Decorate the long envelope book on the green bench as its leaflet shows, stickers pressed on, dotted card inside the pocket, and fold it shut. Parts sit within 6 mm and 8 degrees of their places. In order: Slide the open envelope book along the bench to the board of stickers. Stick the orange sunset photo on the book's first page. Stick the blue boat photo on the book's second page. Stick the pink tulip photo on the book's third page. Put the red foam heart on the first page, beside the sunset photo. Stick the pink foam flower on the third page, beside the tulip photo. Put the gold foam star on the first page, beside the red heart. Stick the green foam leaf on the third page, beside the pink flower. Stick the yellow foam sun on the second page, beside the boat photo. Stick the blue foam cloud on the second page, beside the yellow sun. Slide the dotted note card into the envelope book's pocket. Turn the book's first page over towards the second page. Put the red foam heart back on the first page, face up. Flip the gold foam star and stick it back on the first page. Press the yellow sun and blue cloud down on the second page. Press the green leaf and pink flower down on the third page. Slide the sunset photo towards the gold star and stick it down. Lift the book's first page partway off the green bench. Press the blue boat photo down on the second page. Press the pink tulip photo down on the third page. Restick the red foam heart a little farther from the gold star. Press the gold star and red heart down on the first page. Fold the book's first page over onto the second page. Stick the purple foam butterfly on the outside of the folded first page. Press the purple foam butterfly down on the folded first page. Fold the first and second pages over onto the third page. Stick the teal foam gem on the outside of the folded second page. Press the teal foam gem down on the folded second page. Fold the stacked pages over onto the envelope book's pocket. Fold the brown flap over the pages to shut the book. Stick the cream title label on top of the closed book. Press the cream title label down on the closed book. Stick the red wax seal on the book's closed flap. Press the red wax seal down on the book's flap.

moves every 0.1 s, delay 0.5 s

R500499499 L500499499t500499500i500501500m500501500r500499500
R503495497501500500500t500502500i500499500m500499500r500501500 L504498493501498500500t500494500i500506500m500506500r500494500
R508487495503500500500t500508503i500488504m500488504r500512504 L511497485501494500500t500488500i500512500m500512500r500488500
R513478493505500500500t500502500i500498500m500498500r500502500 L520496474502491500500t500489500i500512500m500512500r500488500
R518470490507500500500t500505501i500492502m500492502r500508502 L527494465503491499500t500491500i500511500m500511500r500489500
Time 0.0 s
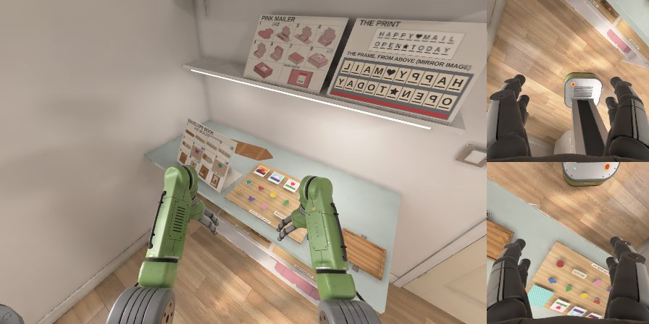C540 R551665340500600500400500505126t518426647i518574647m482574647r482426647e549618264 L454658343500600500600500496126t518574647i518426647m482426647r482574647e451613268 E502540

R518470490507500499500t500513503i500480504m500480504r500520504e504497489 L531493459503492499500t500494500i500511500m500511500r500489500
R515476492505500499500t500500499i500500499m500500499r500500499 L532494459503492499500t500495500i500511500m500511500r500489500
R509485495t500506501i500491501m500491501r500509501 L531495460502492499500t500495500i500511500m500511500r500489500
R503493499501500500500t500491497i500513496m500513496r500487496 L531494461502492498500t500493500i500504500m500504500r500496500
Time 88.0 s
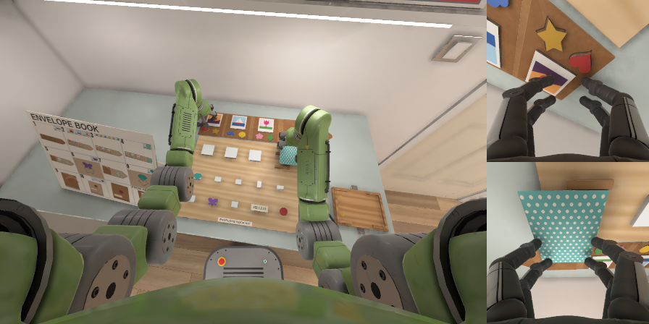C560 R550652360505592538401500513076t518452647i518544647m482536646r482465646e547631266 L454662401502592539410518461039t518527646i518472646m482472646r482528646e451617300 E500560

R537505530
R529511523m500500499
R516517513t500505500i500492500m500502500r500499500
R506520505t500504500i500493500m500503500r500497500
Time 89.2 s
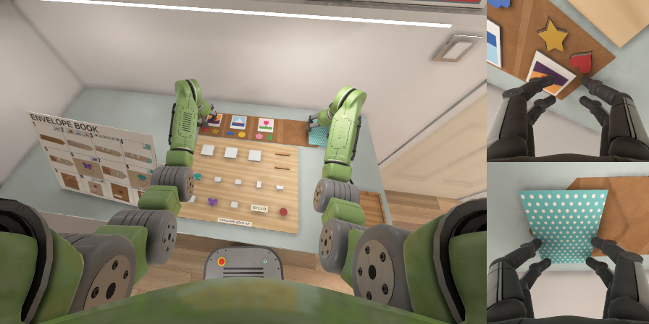C560 R584660387505592538401500513076t518452647i518544647m482538647r482463646e561622291 L454662401501592539410518461040t518528647i518472646m482472646r482528646e451617300 E500560

Rt500504500i500493500m500503500r500497500 Lt500502501
Rt500503500i500494500m500504500r500496500
Ri500495500m500504500
Rt500504500i500492499m500501500r500499500
R500502500t500506500i500490499m500496500r500503500
R500506499r500504500
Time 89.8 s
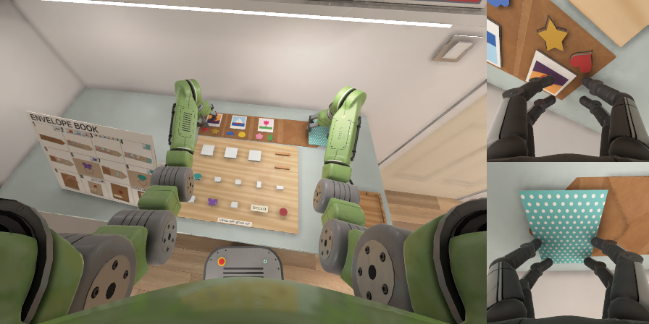C560 R584660387505592538401500513076t518452647i518544647m482535647r482466646e561622291 L454662401501592539410518461040t519528646i518472646m482472646r482528646e451617300 E500560

R500508498t500507500i500490499
R499507498
R499504499t500505500i500491499m500501500r500499500 Lt500502502
Rt500504500i500493500m500503500r500497500
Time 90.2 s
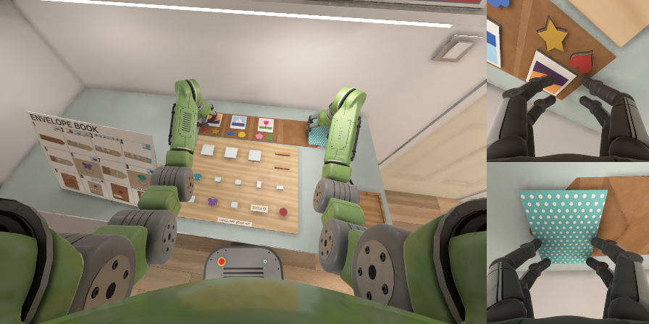C560 R584660387505592538401500513076t518452647i518544647m482538647r482463646e561622291 L454662401501592539410518461040t518528646i518472646m482472646r482528646e450617300 E500560

Rt500503500i500494500m500504500r500496500
Ri500495500m500504500r500496500 L500506498
Rt500504500i500493499m500501500r500499500
R499500499t500506500i500490499m500497500r500503500
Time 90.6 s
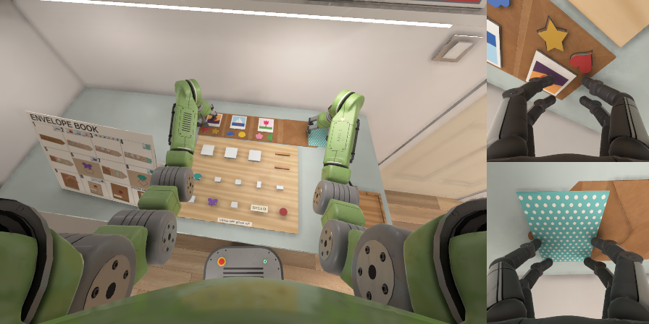C560 R584663386505592538401500513076t518452647i518544647m482534647r482466646e561623290 L454662401501592539410518461040t518528646i518472646m482472646r482528646e450617300 E500560

R499499497t500507500r500504500
R498499496500499500500 Lt501503500
R498500496
R499500497
Rt500505500i500493500m500502500r500498500
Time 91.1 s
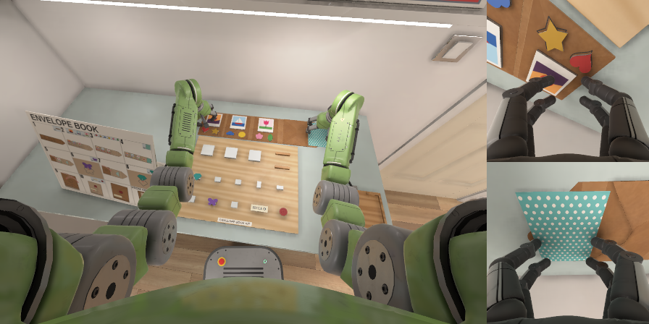C560 R584663386505592538401500513076t518452646i518543647m482538647r482462646e560623290 L454662400501592539410518461040t518528647i518472646m482472646r482528646e451617300 E500560

Rt500504500i500494500m500503500r500497500
Rt500503500m500504500r500496500
hold
R499500500t500506500i500491499m500498500r500501500
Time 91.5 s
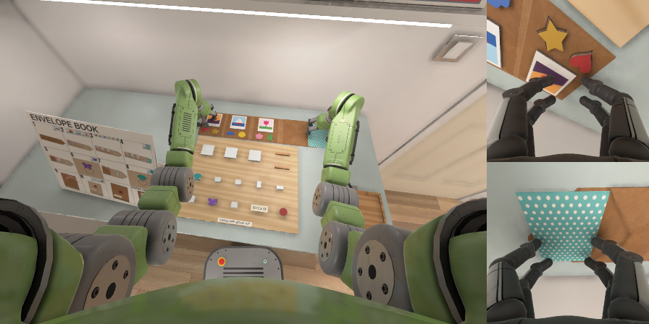C560 R583663385504592538401500512076t518452647i518543647m482535647r482466646e560624289 L454662400501592539410518461040t518528647i518472646m482472646r482528646e451617300 E500560

R499498502500499500500i500490499m500496499r500504499
R500499503t500507500
R500500504r500503500
R500501503500499499500t500506500r500500501
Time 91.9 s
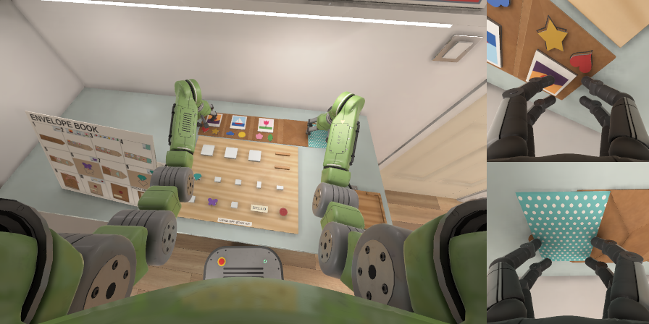C560 R583663385504592538401500512076t518452646i518544647m482538647r482463646e560624289 L454662400502592540410518461040t519528646i518472646m482472646r482528646e451617300 E500560

Ri500491499m500501500
Rt500505500i500493499m500502500r500498500
Rt500504500i500493500m500503501r500497500 Lt500503502
Ri500494500m500503501
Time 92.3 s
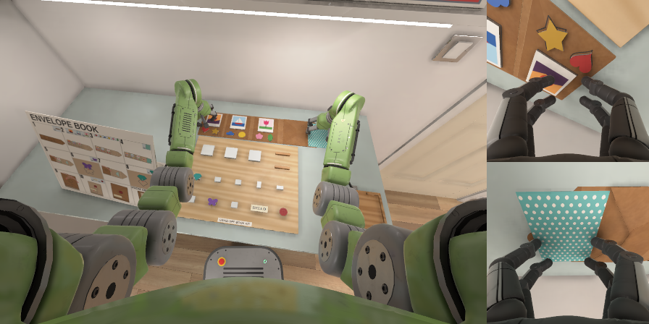C560 R583663386504592538401499511076t518452646i518544647m482535646r482466646e560623289 L454662400502592540410518461040t519528646i518472646m482472646r482528646e450617299 E500560

hold
Rt500506500i500491500m500498500r500502500
R500500500i500490499m500497499
R500500501500501500500r500503499
Rm500498500r500502500
